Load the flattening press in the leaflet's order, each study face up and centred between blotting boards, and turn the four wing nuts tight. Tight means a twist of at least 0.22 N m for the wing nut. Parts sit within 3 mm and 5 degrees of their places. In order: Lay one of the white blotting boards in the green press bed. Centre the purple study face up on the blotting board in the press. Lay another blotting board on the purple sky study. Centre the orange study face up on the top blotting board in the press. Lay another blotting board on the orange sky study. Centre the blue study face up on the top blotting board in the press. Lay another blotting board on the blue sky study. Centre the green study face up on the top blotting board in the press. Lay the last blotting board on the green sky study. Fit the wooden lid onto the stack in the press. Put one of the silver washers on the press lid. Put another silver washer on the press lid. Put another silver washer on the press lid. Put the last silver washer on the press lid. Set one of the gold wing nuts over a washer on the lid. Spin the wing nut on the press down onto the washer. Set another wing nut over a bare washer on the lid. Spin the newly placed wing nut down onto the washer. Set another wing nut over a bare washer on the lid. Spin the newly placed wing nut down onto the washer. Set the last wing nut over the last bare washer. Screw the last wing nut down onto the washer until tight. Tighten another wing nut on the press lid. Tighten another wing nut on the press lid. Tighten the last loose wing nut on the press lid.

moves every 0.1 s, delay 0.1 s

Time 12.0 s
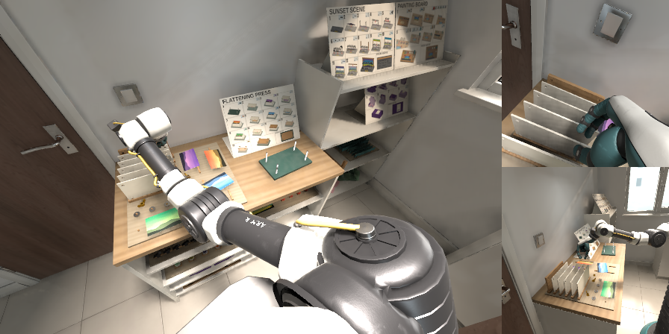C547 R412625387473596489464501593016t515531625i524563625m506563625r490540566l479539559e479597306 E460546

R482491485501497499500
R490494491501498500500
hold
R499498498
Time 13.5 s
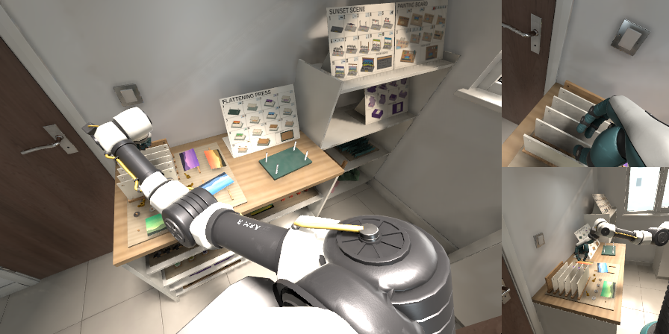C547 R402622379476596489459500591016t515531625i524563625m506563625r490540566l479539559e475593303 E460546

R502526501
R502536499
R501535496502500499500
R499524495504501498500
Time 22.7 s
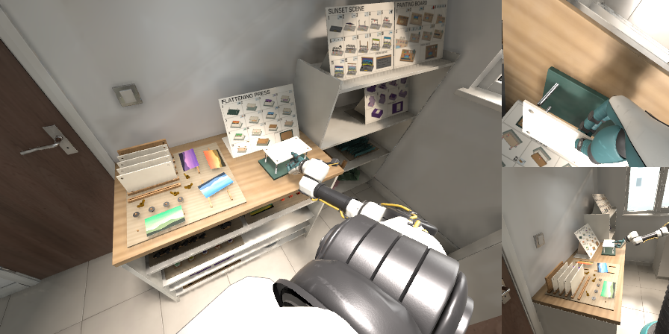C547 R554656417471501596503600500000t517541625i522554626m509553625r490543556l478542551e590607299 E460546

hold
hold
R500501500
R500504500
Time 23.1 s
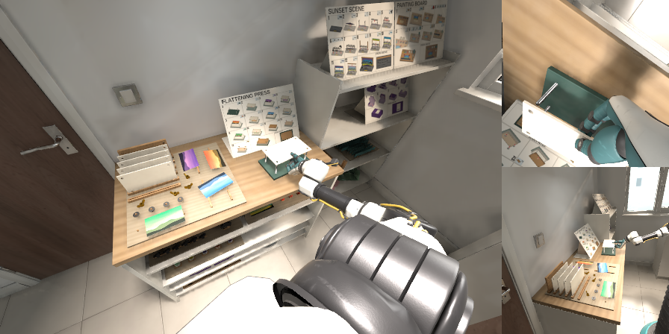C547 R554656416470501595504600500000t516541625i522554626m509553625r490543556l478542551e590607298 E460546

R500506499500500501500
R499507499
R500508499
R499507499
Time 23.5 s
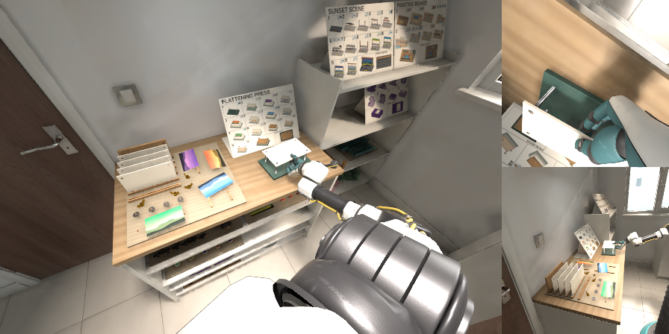C547 R554659417470501595503600500000t516540625i522553625m509553624r490543556l478542551e588609298 E460546

R499507499
R499504500
hold
Rt496531484i499487494m496485492
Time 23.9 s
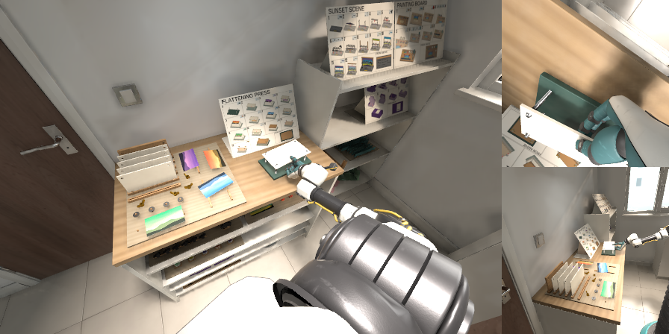C547 R554662417470501595503600500000t515540625i522553625m509553625r490543556l478542551e586611297 E460546

hold
hold
R499500500498500500500i498490495m497486492
R499502500495500500500t498524490i498492497m498489494
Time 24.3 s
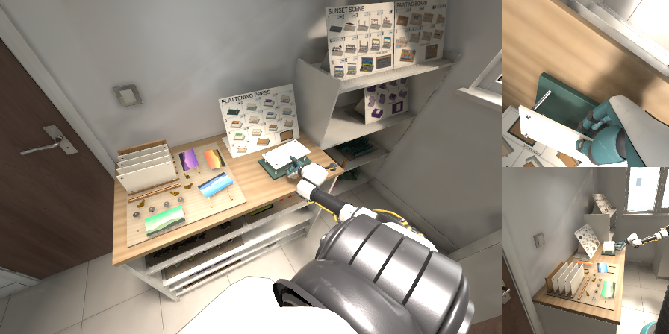C547 R554662417470501595503600500000t515540625i524552625m508553625r490543556l478542551e586611297 E460546

R499503500491500498500t499508497i499497499m499496498
R499502500489500496500t500499500i500501500m500501500
R498501501487500493500t500497500i500503500m500503500
R498500500486500492500t500496500i500505500m500504500
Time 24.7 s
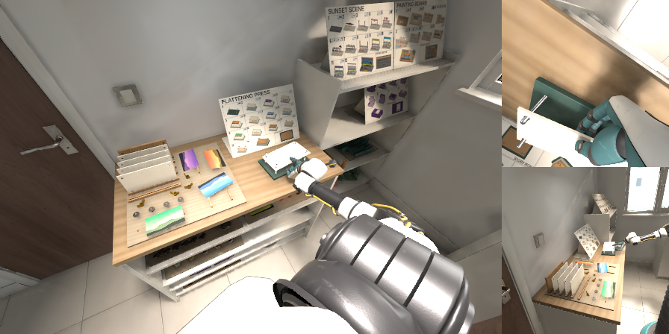C547 R555664417470514594506599487001t515538625i524554625m508555625r490543556l478542551e586610300 E460546

R498500500486499491500t500494500i499507500m500506500r500498504l501498503
R499500500486499491500t500496500m499504500r500499504l501497504
R499502500485500490500i500502500r500498507l500499503
R499504499484500490500l500499502
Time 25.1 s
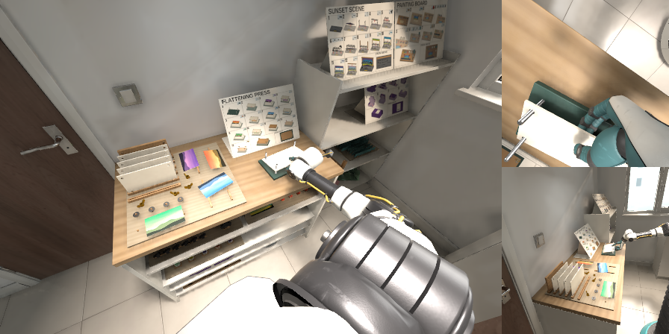C547 R554666417472536589519593468012t515533625i524561625m507560625r490541560l479540554e582609305 E460546

R500504497487500493500m499501501r500499505l500500502
R502503494491501495500m499503502r500500502
R505502491m499504502r500500502l500500502
R506501488m499506502
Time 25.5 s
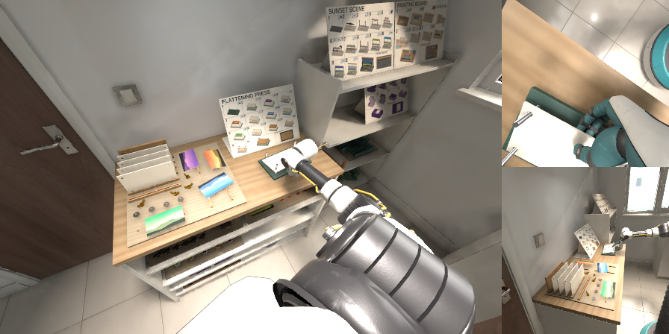C547 R555668416476552582527585454010t515533625i524560625m506556624r490540565l478540556e575610310 E460546

R509497485501500501500m500507502l500500502
R510493484503500502500m500509502
R510488484506500503500m501503501
R507487485506500503500m501498500l501500501
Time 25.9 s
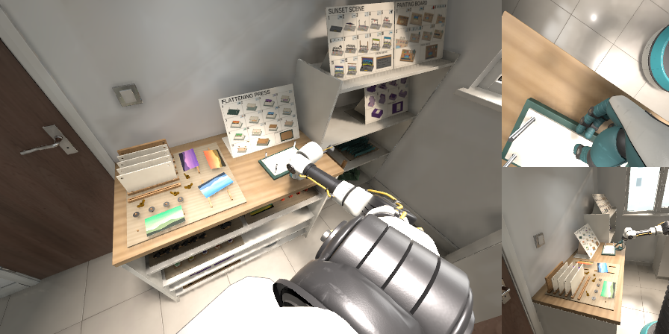C547 R558667410476550583526586456014t515533625i524560625m506563626r490540566l478540558e583606307 E460546

R503490490m500497499
hold
hold
Rt500501500
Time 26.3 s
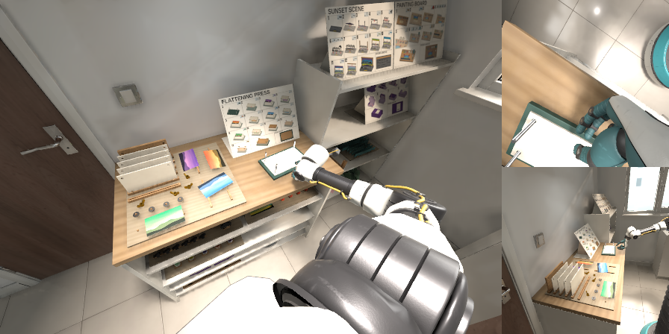C547 R560664407475546585524588459013t515533625i524560625m506561625r490540566l479540559e593598305 E460546

hold
hold
R497492499501501500500t500488500i500511500m500511500
R494483499501502498500t500476499i499518500m500522500
R490470502500503496500t500472499i499525500m500526500
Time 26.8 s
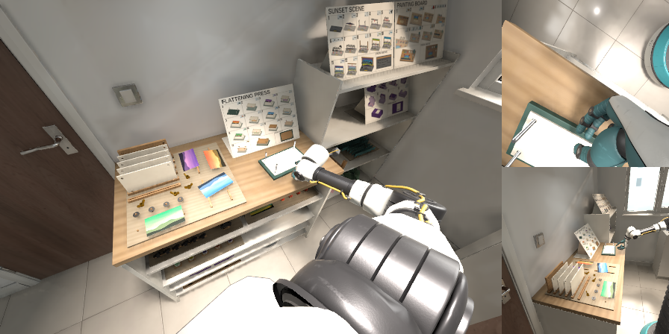C547 R560663407475546585524588459017t515531625i524563625m506563625r490540566l479540559e593597305 E460546

R486461505500505496500i500520500m500519500
R484457508500505497500t500491500
R484460510500505499500
R487468509501503501500
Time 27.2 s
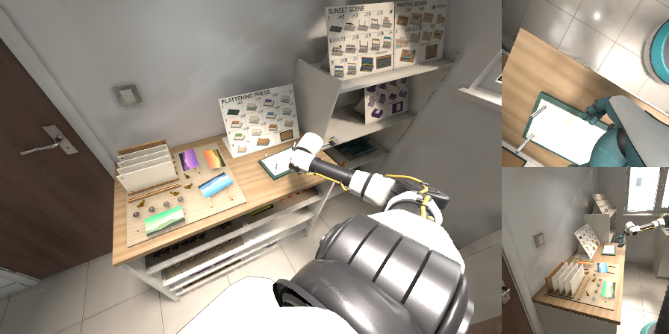C547 R555649409483547587525587458071t515504624i524589626m506590625r490540566l479540559e593593310 E460546

R491478507501502502500
R495488504
hold
hold
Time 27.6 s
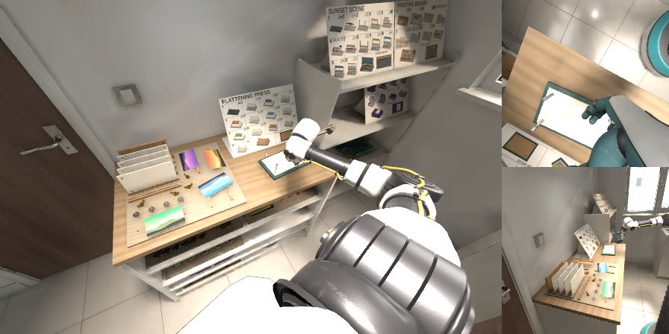C547 R552640412485546588523588458072t515503624i524590626m506591625r490540566l479540559e591591313 E460546

hold
B500499503
B501496510
B503492522
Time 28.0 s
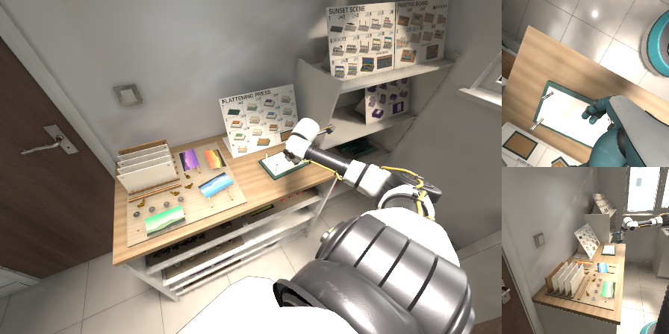C547 R552640412485546588523588458072t515503624i524590625m506591625r490540566l479540559e591592313 E460546

B505487534
B507483545
B509479555
B510477563
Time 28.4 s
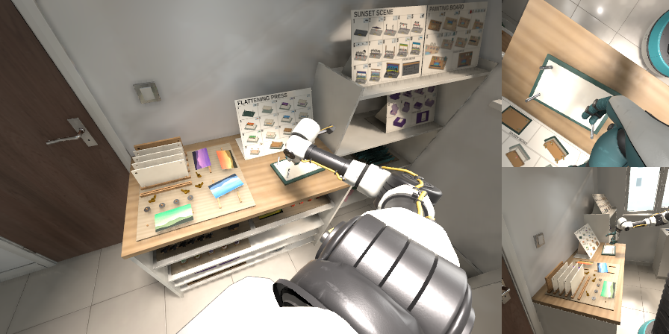C547 R552640413485546588523588458072t515503624i524590625m506591625r490540566l479540559e592592311 E460546

B511474571
B512472577
B513470581
B513471581
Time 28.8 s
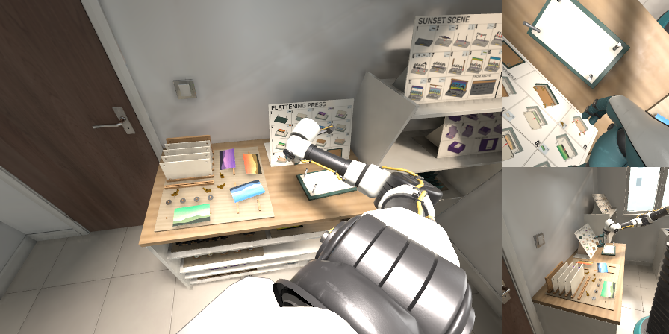C547 R552640412485546588523588458072t515503624i524590625m506591625r490540566l479540559e592592309 E460546

B514470583
B514470582
B512472576
B511474571
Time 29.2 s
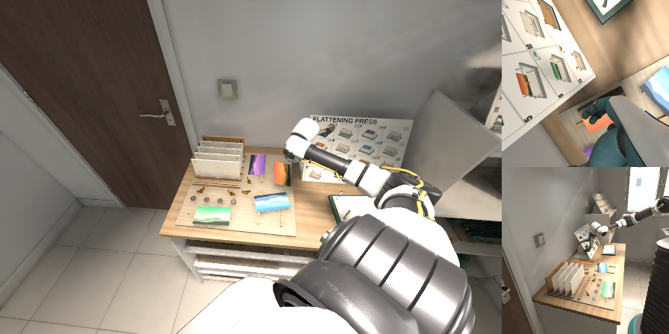C547 R551640412485546588523588458072t515503624i524590625m506591625r490540566l479540559e591592313 E460546

B510477563
B509480555
B507484545
B505487535
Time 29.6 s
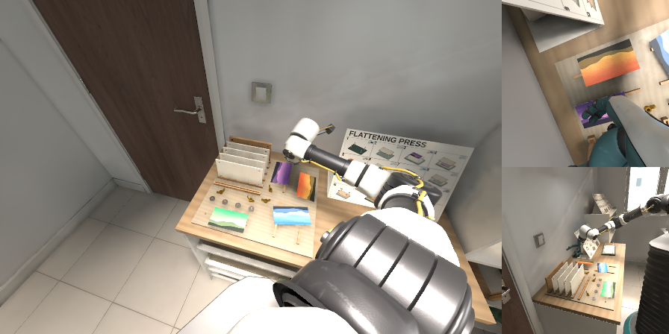C547 R551640412485546588523588458072t515503624i524590625m506591625r490540566l479540559e590592312 E460546

B503491524
B501496511
hold
hold
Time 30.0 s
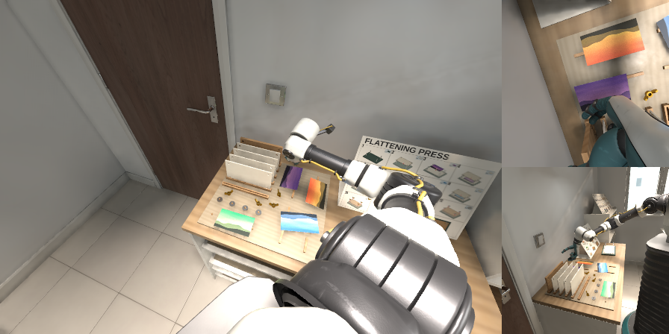C547 R551640412485546587523588458072t515503624i524590625m506591625r490540566l479540559e591592312 E460546

hold
hold
hold
hold
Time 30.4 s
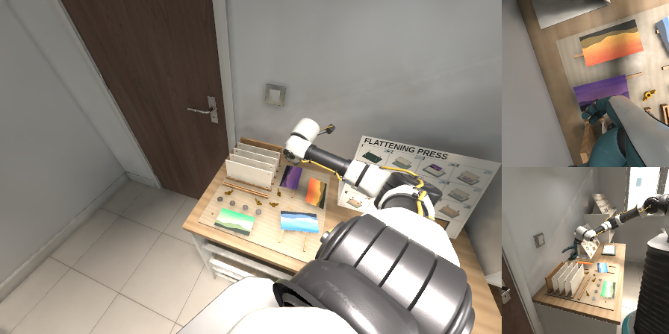C547 R552640412485546588523588458072t515503624i524590625m506591625r490540566l479540559e591592313 E460546

hold
hold
R501498497498505502500
R504499496495512504500
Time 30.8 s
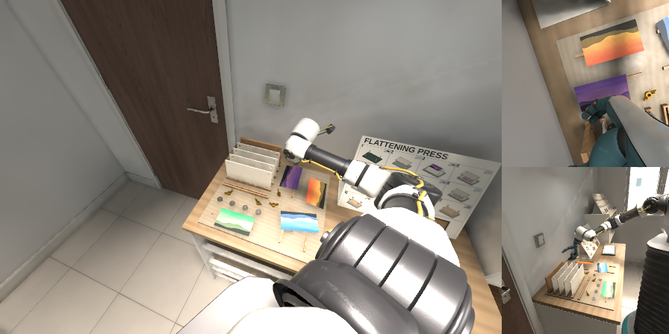C547 R552640412485546588522588458072t515503624i524590625m506591625r490540566l479540559e591592313 E460546

R507500494492522508500
R509503493489530511500
R510506493487535515500
R510509493486537518500
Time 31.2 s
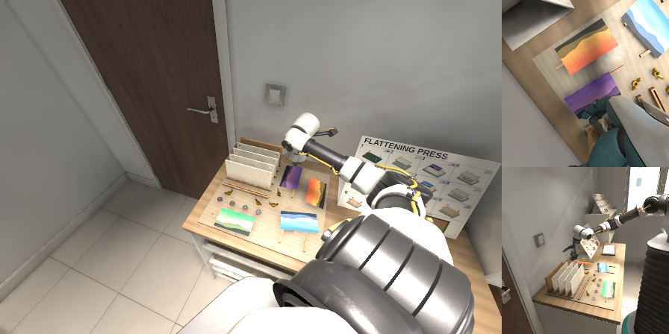C547 R556642410507556582494583444072t515503624i524590625m506591625r490540566l479540559e588593315 E460546

R511511494487539519500
R511512495488539519500
R510513495489540519500
R511514495490540519500
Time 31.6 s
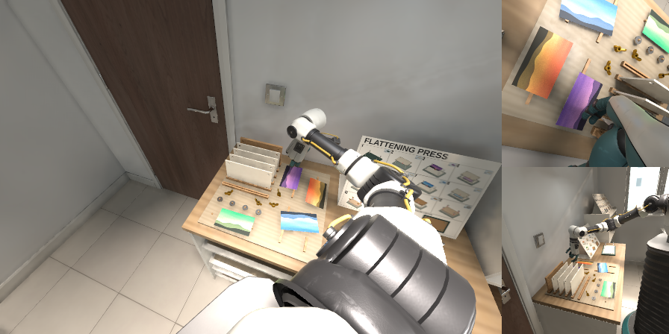C547 R561648407530575559443563448072t515503624i524590625m506591625r490540566l479540559e584594318 E460546

R510515495490540518500
R509515496490541518500
R504515499489540518500
R501515501489539518500
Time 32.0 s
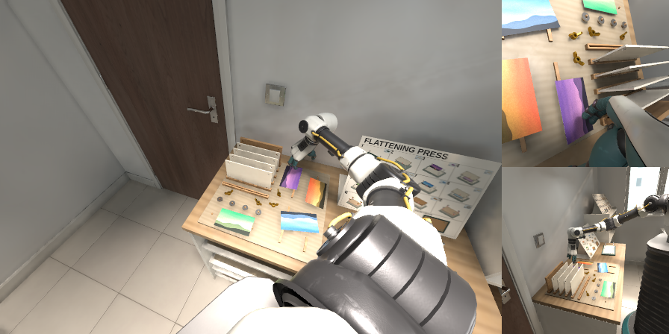C547 R565655404534590528409538485072t515503624i524590625m506591625r490540566l479540559e584592320 E460546

R496514503489536518500
R494511504491533516500
R493507503493525513500
R494504502495516509500
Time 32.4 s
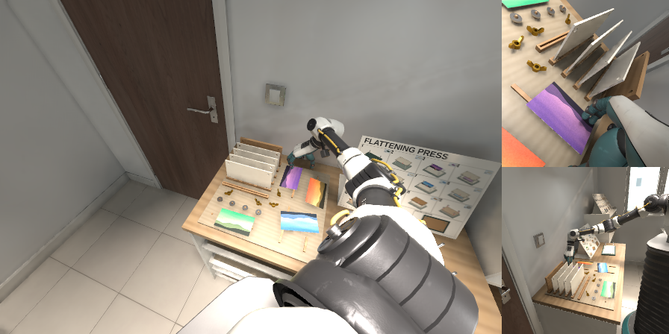C547 R564662405517599500406516529072t515503624i524590625m506591625r490540566l479540559e578594322 E460546

R496501500498508505500
hold
hold
hold
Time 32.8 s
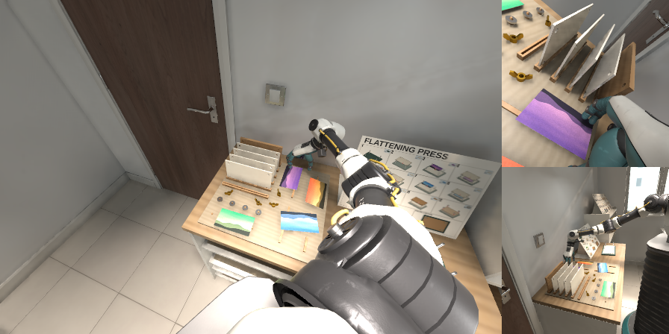C547 R562663406510599496408511538072t515503624i524590625m506591625r490540566l479540559e577595323 E460546

hold
hold
R500498497
hold
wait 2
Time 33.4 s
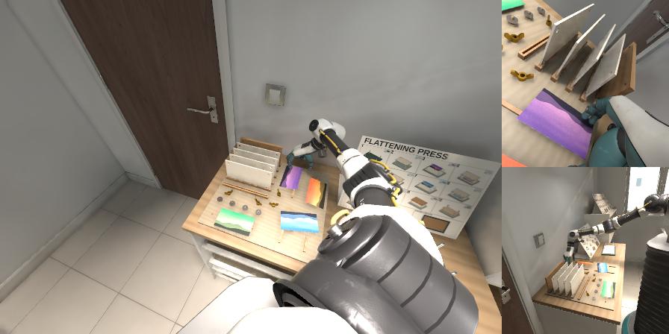C547 R562663405510599496408511538072t515503624i524590625m506591625r490540566l479540559e577595323 E460546

R494500496
R489503493
R482507488500499500500
R479509486500498500500
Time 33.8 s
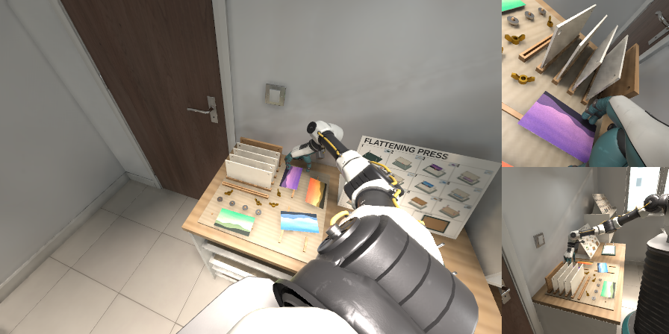C547 R560664404511599496408511538072t515503624i524590625m506591625r490540566l479540559e578596322 E460546

R481511488
R487512492
R493511496
R497509497
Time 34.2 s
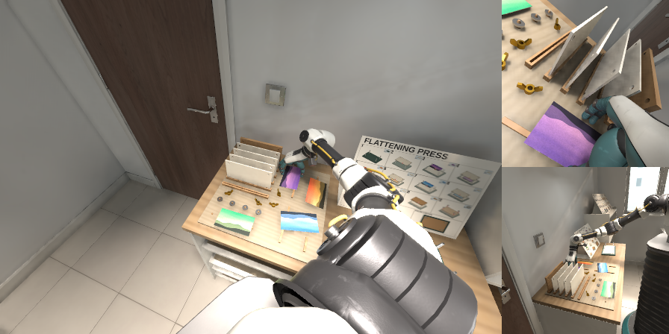C547 R553669401511599496408511536072t515503624i524590625m506591625r490540566l479540559e578599319 E460546

R499505499
R500502499
hold
R500501498500500500500
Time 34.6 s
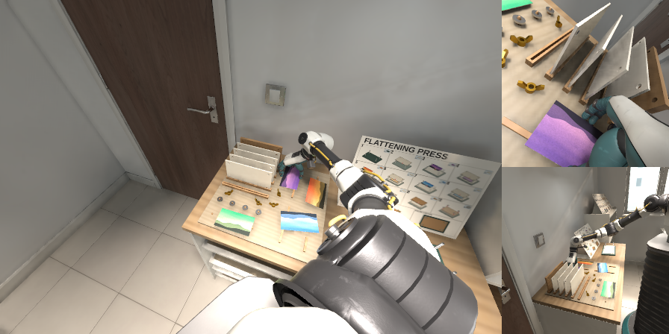C547 R553672401510599496407511536072t515503624i524590625m506590625r490540566l479540559e576601319 E460546

hold
Rt500505500i500495500m500495500
hold
Rt500505500
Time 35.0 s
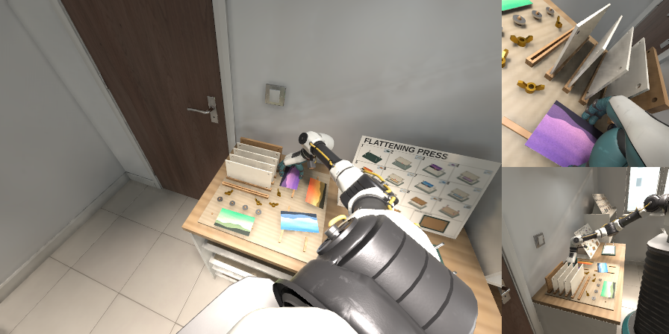C547 R553672401510599497407510536069t515505624i524589625m506589625r490540566l479540559e576601319 E460546

Rt500501500i500499500m500500501
Rt500506500i500497500m500498500r500500499
Rt500509500i500496500m500497500r500500497l500500497
hold
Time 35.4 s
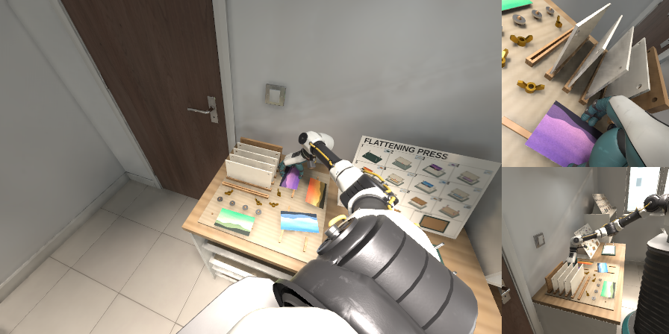C547 R553672401510599496407511536064t515507624i524586625m506586625r490540566l479540559e576601319 E460546

R500500498m500496500r500500497
Rr500500497l501501498
R500499498
R500498498r500500497l500501498
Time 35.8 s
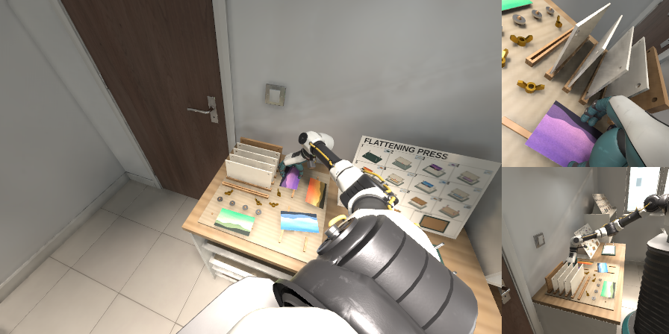C547 R553672401510599496407511536061t515509624i524584625m506586625r490540562l479540555e576601319 E460546

hold
R500497498r500501498l500500498
hold
R499495499
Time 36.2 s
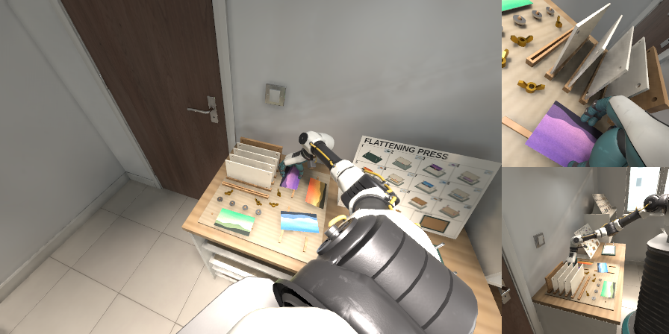C547 R553672400510599496407511536061t515509624i524584625m506587626r490540559l479541553e577601319 E460546

R499493499r500501499
R499491499
R499490499
R499489499
